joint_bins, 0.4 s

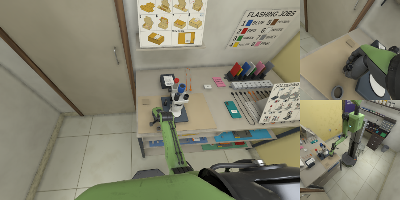R joints 3 -7 84 -51 -11, 503 -90 49, 0 0 -100, 99 17 0, 22, tips 15 27 124, 24 64 126, 6 65 125, -10 40 60. Torso joints 917. Base. Camera 122 -8 822, 57 -6 -82, -11 -99 0

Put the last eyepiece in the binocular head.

126 127 150 107 126 21 128 128 128 128 128 128 128 128 128 128 129 127 128 128 128 128
